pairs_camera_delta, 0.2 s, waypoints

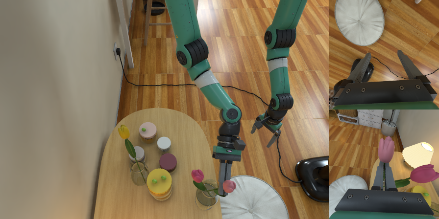R 185 257 720, -12 99 -8, -99 -12 -6, 4. L 438 130 1034, 0 65 76, -58 -62 53, 80. Base. Camera 991, -2 -58 -81

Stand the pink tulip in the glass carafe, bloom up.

R: position x=+0 y=+3 z=+8 rotation rx=+0.2 ry=+0.1 rz=+0.0 grip=+2 | L: position x=+0 y=+0 z=+0
